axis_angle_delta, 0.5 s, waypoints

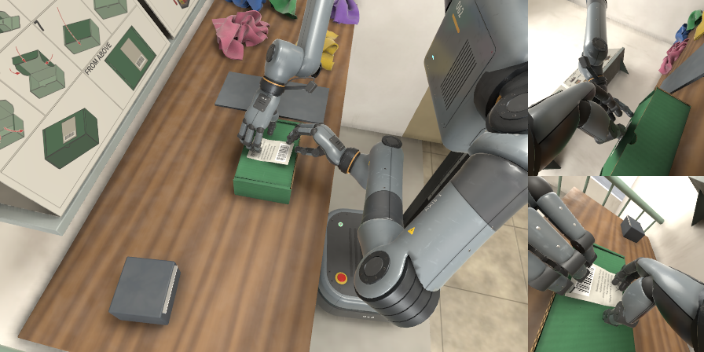R 483 -27 92, -1 -4 -100, 49 87 -4, 50, tips 17 14 124, 27 81 125, 6 79 124, -16 80 121. L 388 -8 111, 78 -19 -60, -41 57 -71, 14, tips 17 -31 124, 25 -62 124, 6 -62 125, -14 -62 121. Base. Camera 424 581 808, 5 -56 -83, -99 -11 2

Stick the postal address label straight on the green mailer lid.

right position: -0.1 -0.3 -1.3; rotation: -0.69 0.72 -0.07 2.0; gripper: 5.6; thumb: 0.0 0.0 0.0; index: 0.0 0.1 0.1; middle: 0.0 1.1 0.3; ring: 0.0 0.0 0.0
left position: -0.1 0.1 -0.1; rotation: -0.04 0.99 -0.15 0.1; gripper: 1.4; thumb: 0.0 0.0 0.0; index: 0.0 0.1 0.0; middle: 0.0 0.0 0.0; ring: 0.0 0.0 0.0
base: 0.0 0.0 0.0
